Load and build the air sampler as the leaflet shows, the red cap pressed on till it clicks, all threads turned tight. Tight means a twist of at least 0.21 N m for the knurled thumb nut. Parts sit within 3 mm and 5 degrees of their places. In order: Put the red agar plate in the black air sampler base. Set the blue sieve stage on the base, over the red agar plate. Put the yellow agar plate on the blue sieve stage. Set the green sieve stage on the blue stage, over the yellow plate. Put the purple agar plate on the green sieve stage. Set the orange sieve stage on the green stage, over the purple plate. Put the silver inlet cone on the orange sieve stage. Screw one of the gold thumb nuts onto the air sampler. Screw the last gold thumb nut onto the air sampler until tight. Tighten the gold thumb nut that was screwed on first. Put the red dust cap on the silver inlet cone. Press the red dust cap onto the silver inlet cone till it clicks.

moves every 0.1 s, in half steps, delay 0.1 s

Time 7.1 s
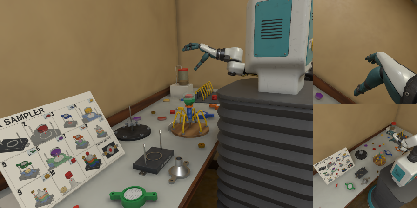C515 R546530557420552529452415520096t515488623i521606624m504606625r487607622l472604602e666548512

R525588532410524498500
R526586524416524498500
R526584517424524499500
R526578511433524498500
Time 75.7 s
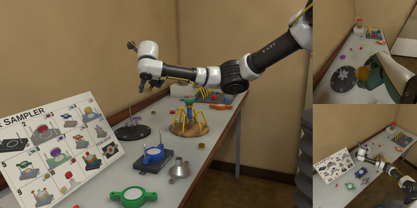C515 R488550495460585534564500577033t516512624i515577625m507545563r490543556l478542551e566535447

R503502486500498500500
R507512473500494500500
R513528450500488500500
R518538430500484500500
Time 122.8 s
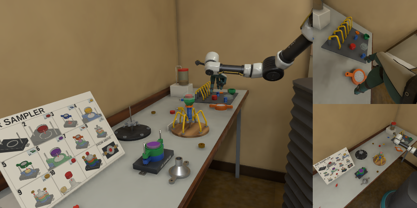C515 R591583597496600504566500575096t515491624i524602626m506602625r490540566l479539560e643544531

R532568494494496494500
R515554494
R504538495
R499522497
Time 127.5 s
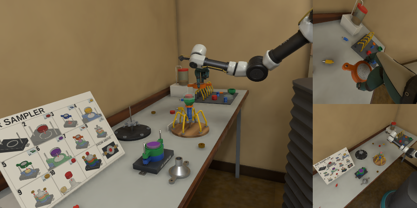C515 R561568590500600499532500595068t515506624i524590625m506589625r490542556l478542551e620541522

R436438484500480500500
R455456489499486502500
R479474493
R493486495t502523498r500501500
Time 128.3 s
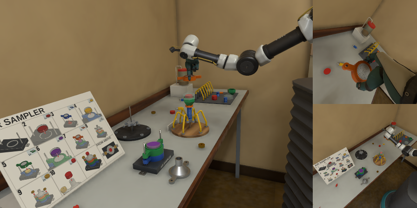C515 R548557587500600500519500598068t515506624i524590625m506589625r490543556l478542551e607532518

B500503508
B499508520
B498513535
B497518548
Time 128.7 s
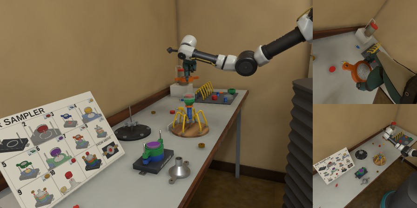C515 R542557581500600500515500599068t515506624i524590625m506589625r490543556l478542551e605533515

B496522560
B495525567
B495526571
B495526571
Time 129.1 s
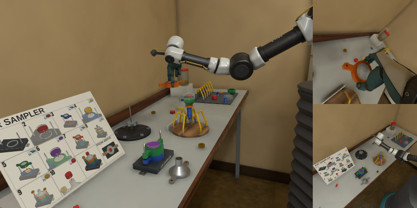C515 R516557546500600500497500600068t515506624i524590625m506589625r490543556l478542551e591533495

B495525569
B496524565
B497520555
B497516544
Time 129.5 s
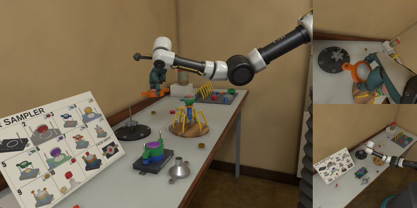C515 R496556505500600500477500597068t515506624i524590625m506589625r490543556l478542551e579533469

B498511531
B499506516
hold
hold
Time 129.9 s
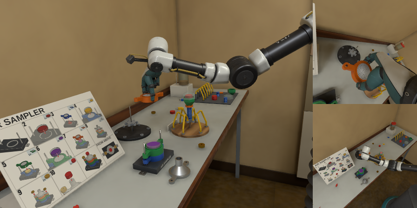C515 R490556488500600500469500595068t515506624i524590625m506589625r490543556l478542551e575532456

hold
hold
hold
hold
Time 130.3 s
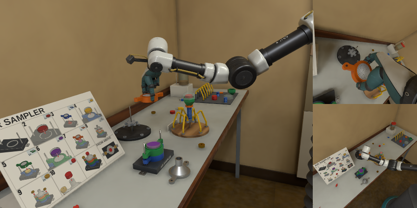C515 R490557489500600500469500595068t515506624i524590625m506589625r490543556l478542551e576532456

hold
hold
R503496497
R505500487500496500500
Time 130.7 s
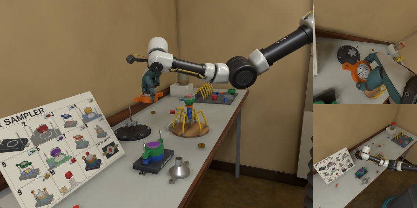C515 R490557488500600500469500595068t515506624i524590625m506589625r490543556l478542551e576533456

R503506472500490500500
R506516447500482500500
R507526424500474500500
R508536403500466500500
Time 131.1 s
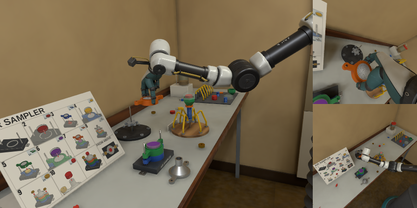C515 R491559481500600500461500592068t515506624i524590625m506589625r490543556l478542551e577535454

R507540394500462500500
R508542391500462500500
R507542393500464500500
R506542409500468500500
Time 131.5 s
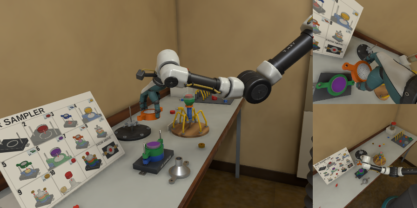C515 R492568461500600500439500579068t515506624i524590625m506589625r490543556l478542551e583544446

R506540428499474502500
R504534457499484502500
R505528480
R502518494498498499500
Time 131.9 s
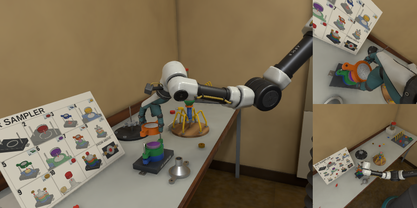C515 R492576448500600501428499569068t515506624i524590625m506589625r490543556l478542551e588549439

R503510497
hold
R503496499
hold
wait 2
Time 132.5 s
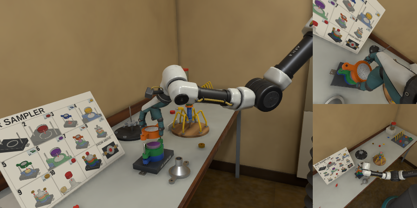C515 R492579448500600500428500569068t515506624i524590625m506589625r490543556l478542551e588550439

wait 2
R502500501502500501500
R502504501
R502508501503500499500
R504510501503500499500
R504510501
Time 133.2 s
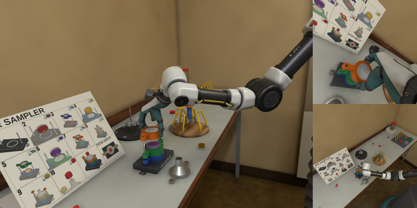C515 R492580448500600501428500569068t515506624i524590625m506589625r490543556l478542551e588550439

R503510499
R503508499
R503506499
R503502499
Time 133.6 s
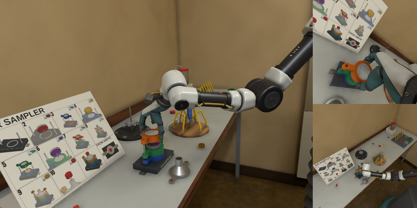C515 R492583448501600501428499569068t515506624i524590625m506589625r490543556l478542551e589550438

R503498499
hold
hold
R504506499
R504516499
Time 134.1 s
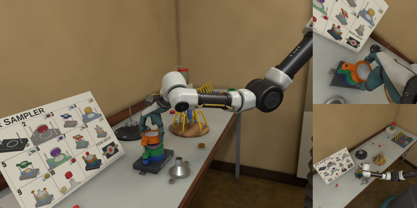C515 R492584448501600501427499569068t515506624i524590625m506589625r490543556l478542551e589550438

R503524499
R501524498
R503520499
R503514499
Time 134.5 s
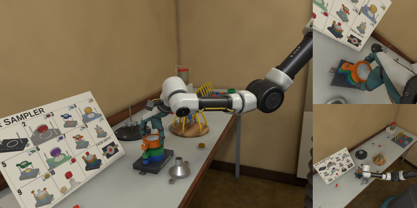C515 R492589448501600501428500569068t515506624i524590625m506589625r490543556l478542551e590551438

hold
hold
hold
Rt500511500i499494501m500494500
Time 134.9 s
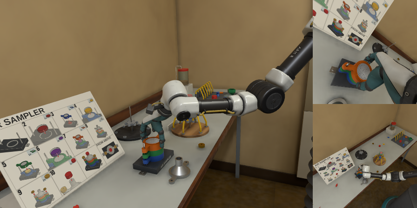C515 R492591448501600501428500569068t515506624i524590625m506589625r490543556l478542551e590551438

Rt501500500i500500501m500499500
Rt500498500i500502500m500502500
R503498499t500496500i500504500m500504500
Rt500490500i500509499m500509500r500499502l500499501
Rt499491500r500499504l501497503
Rt500494500i500503500m500504500l501498505
Rt500499500r500499506
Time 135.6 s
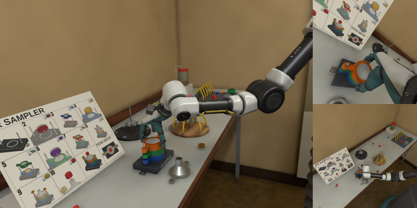C515 R492591448501600501428499569087t515496625i524599625m506597626r490542558l478540552e590551438

R503488499t500501500l500500502
R503476499r500499505l500500502
R505454498502502501500r500500502
R508430494502504501500r500500502l500500502
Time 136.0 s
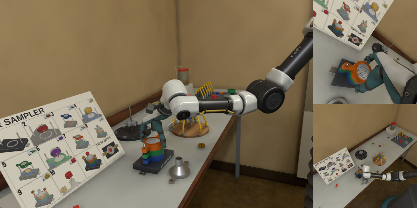C515 R492590448501600501427499569087t515496625i524598626m506598626r490541564l479539556e590551438

R519416481500510500500t500511500i499489500m500489500l500500503
R538416462498518499500t500512500
R558438442498522499500t500511500i500490500m500489500
R575466424498522499500t500510500i500491500m500489500
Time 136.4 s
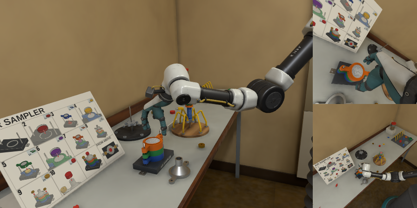C515 R495576445500600501432499574071t515504625i523590626m506590626r490541566l478539559e589550435

R580502422500522500500t500504500i500492500m500495500
R576536427500524500500t500503500i500497500m500495500
R557562446498522499500t500503500i500497500
R532576469498514499500t500501499i500499499m500497499
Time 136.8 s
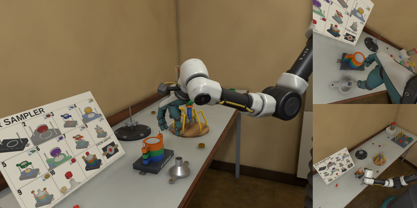C515 R509574430500600501445499583055t515512625i523581626m506581626r490541566l478539560e597555424

R513572487500506500500t500509499i500494499m500494498r500500498l501500498
R506554496500502500500t500503500i500498500m500498500r500499500l501500500
R503532499t499500500i500501500m500501500r500500501
R503516499i500502500m500503501l500500501
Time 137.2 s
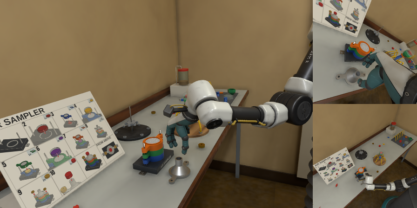C515 R513589426500600500450500587044t515517624i524577625m506576624r490540565l479539559e603558421

R504506499
Rt500499500
hold
hold
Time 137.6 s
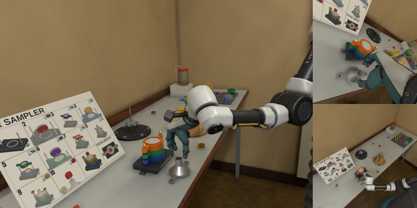C515 R513591426500600500450500587050t515514624i524579625m506579625r490541566l479539560e603558422

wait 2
R501506498
R501516498
R503524499
R504526499
R503524499
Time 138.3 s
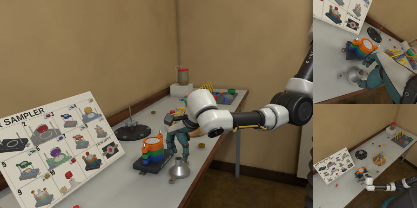C515 R513594426500600500450500587050t515514624i524579625m506579625r490541566l479539560e604558422

R503518499
R503510499
hold
hold
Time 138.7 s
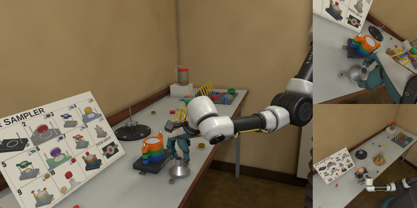C515 R513599426500600500450500587050t515514624i524579625m506579625r490541566l479539560e604559422

Rt500506500i500494500m500494500
Rt500512500i500488500m500488500
Rt500512500i500488500m500488500
Rt500511500i500488500m500487500
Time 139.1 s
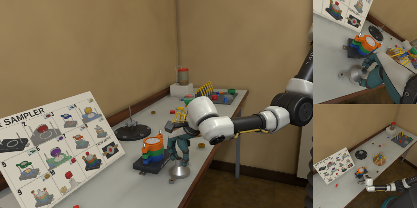C515 R513599426500600500450500587035t515522624i524571625m506571626r490541566l479539560e604559422

Rt500510500i500488500m500488500
Rt500510500i500492500m500494500
Rt501503499i500498499m500498498
Rt502515495i498495497m499494496r500500497l500500498
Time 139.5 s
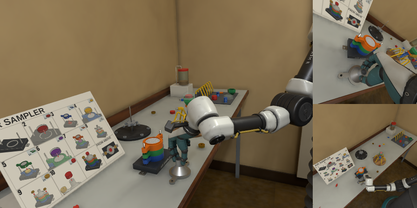C515 R513599426500600500450500587020t514528625i524562626m506562627r490541566l479539560e604559422

Rt503525490i498489495m499489494
Rt503527489i498487495m499488494l501500497
Rt503527490i498484495m500487495r500500497l501501497
Rt503525490
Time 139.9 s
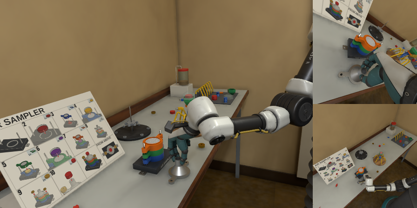C515 R513599426500600500450500587016t515531624i525564625m505561624r490540564l479539557e604559422

Rr500500497l500500498
Rt503526490r500500497l500500498
Rt502523492i497486495m500490496l500500498
Rt502518494i497488496m500492497r500500497l500501498
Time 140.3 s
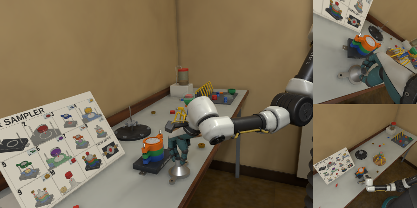C515 R513599426500600500450500587016t515530624i525563626m506560625r491540560l479540554e604559422

R502490501l500501498
R502478501r499501498l500501498
R500460500
R500442500
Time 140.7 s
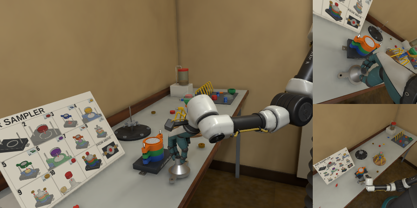C515 R513597426500600500450500587017t515530624i525563626m506561625r490541557l479541552e604559422

R499422502t502520493i497487496r500501499l500501499
R495406507t503523492i497486495m499490495
R490394509t503525491i497484495m499489495r500501499
R489388513t503526490i497484494m499488494r500502499
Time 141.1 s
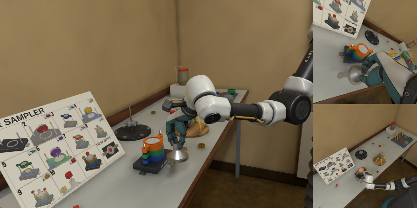C515 R512582427500600500450500587017t515530624i524563626m506561625r490542556l478542551e601557421

R480398523m500488495
R460422541
R441454560
R430478575
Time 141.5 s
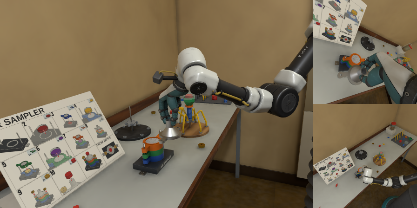C515 R506564433500600500450500587016t515530624i524563625m506560625r490543556l478542551e592551423

R433496572
R444506559
R464514536
R483518518
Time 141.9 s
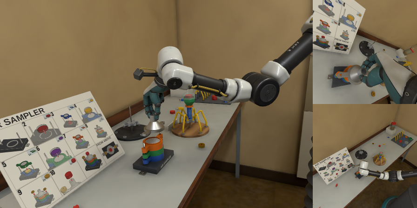C515 R493565447501600500450500587016t515530624i524563625m506560625r490543556l478542551e582543432

R496518505
R502512501
R503504499
hold
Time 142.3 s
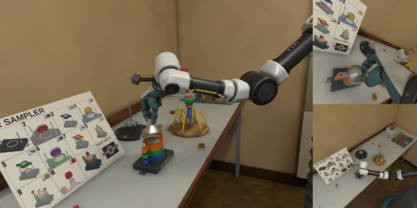C515 R492568448500600500450500587016t515530624i524563625m506560625r490543556l478542551e582542434

R504498499500498500500
hold
hold
R503494499
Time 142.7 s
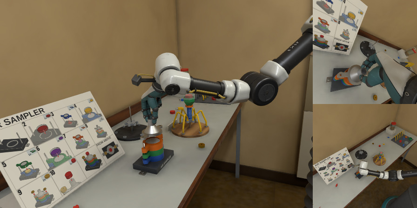C515 R492569449500600500450500586016t515530624i524563625m506560625r490543556l478542551e582543434

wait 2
R503498497502500501500
R501502496504498499500
R502508494506498500500
R502508494506498500500
R503510497
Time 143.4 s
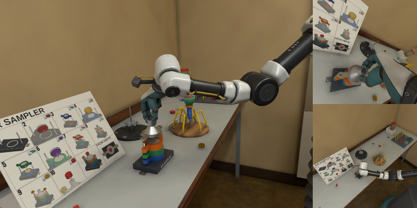C515 R492570448500600502449498586016t515530624i524563625m506560625r490543556l478542551e582543433

R503508499
R504508501
R503506499
R503504499
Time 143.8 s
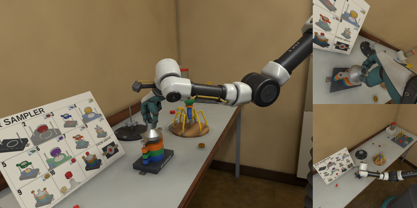C515 R492572448500600504449497586016t515530624i524563625m506560625r490543556l478542551e583544433

Ri497483494m500490495
hold
hold
R503502499
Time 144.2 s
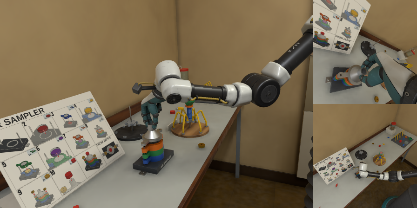C515 R492574448500600504449497586016t515530624i524563626m506560625r490543556l478542551e583544433

R503510499
R504516499
R504512499
R503508499
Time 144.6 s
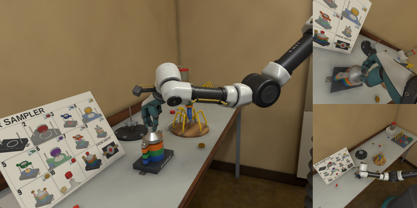C515 R492576448500600504449497586016t515530624i524563626m507561625r490543556l478542551e583544433

hold
R503506499
hold
hold
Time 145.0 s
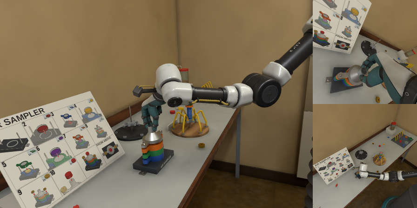C515 R492576448500600504449496586016t514530624i524563626m507560625r490543556l478542551e583544433

R505502498
R505498498
R503494497
R503492499
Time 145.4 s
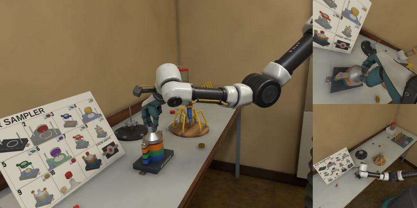C515 R492576448500600504449497586016t514530624i524563626m507560625r490543556l478542551e583544433

hold
hold
hold
hold
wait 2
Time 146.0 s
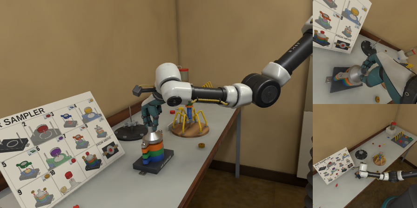C515 R492575448500600504449497586016t514530624i524563626m507560625r490543556l478542551e583544433

hold
R504496499499500502500
R506500500501500504500
R506504500501500504500
R504506499
hold
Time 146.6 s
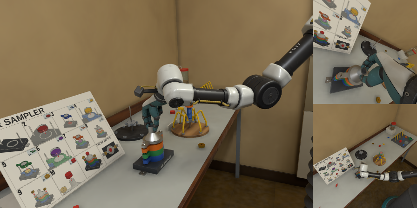C515 R492576448498600504449496586016t514530624i524563626m507560625r490543556l478542551e585546433

R503500499
hold
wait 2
Rt502514496i499491497m500495498
Rt499500500i500499500m500499500
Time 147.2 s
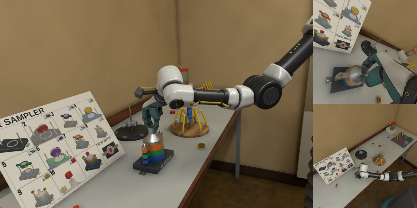C515 R492577448498600504449496586016t514530624i524563626m507560625r490543556l478542551e585546433

Rt500498500i500502500m500502500
Rt500496500i499504500m500504500
Rt500491500i500510500m500513500r500499502l500499501
Rt501490500i500509500m500513500r500496504l501497503
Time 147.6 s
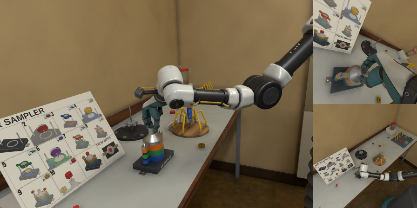C515 R492577448498600504449496586023t514527624i524566626m507563625r490543556l478542551e585546433

Rt501494500i500506500m500508500r500499505l500499504
Rt501499500r500499503l500499503
Rr500500506l500499506
hold
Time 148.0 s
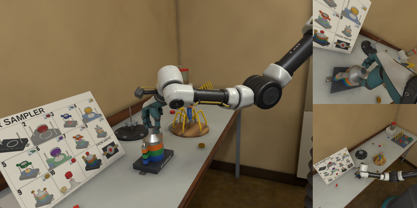C515 R492577448498600504449496586039t515520624i524574626m507574625r490541560l478540555e585546433

R503490499r500499505
R503478499
R508460501500498500500
R517444506500494500500
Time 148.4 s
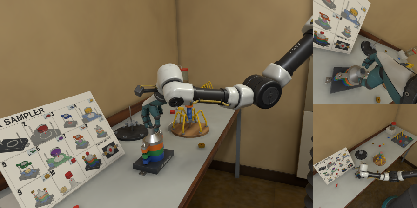C515 R492575448498600504449496586038t515520624i524574626m507574625r490540566l478539559e584546433

R535446523498486499500t500497500i500503500m500503500
R558464546498474499500
R563482570498468499500
R543492595498472499500
